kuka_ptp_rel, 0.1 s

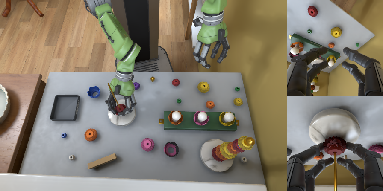R joints -13 -14 34 79 127 87 114, 551 -206 61, 49 -34 -80, 57 82 0, 42, tips 18 -29 147, 18 29 147, -18 11 142, -18 -11 142. L joints -8 -24 57 90 39 -130 -23, 494 173 191, 35 9 -93, -25 97 0, 33, tips 18 25 146, 18 -24 146, -18 -24 146, -18 24 146. Torso joints 737. Base. Camera 836 -132 753, -43 5 -90, 23 97 -5

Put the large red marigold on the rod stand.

R: GRIP(43.5)
R: SET_thumb({thumb_x 0.0, thumb_y -0.9, thumb_z 0.4})
R: SET_middle({middle_x 0.0, middle_y 1.0, middle_z 0.0})
R: SET_ring({ring_x 0.0, ring_y -1.0, ring_z 0.0})
L: GRIP(24.8)
L: SET_thumb({thumb_x 0.0, thumb_y -5.7, thumb_z -1.2})
L: SET_index({index_x 0.0, index_y 7.2, index_z -1.4})
L: SET_middle({middle_x 0.0, middle_y 7.2, middle_z -1.4})
L: SET_ring({ring_x 0.0, ring_y -7.0, ring_z -1.4})
